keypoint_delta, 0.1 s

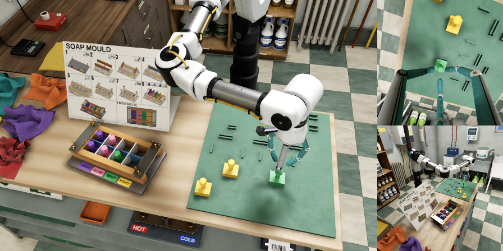R 228 809 513, 0 100 0, 44 0 90, 31, tips 0 -22 200, 19 11 200, -19 11 200. Base. Camera 914, -5 76 64, 100 6 0

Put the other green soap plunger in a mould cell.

R500513501502499503498499495i500500500m500500500 B500500500
